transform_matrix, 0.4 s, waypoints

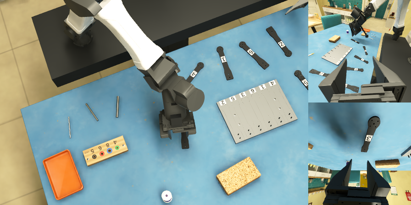R 473 -139 857, 63 -15 -77, 26 96 3, 44. L 260 251 995, 34 -88 -33, -89 -41 19, 75. Camera 802 -250 2045, -35 6 -93, 36 93 -7
right matrix: -0.735 0.261 0.626 0.473 0.217 0.965 -0.147 -0.139 -0.643 0.028 -0.765 0.857; gripper: 0.044
left matrix: 0.300 -0.892 0.338 0.260 -0.229 -0.411 -0.882 0.251 0.926 0.187 -0.328 0.995; gripper: 0.075

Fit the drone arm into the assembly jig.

right matrix: -0.730 0.242 0.640 0.485 0.168 0.970 -0.174 -0.134 -0.663 -0.019 -0.749 0.843
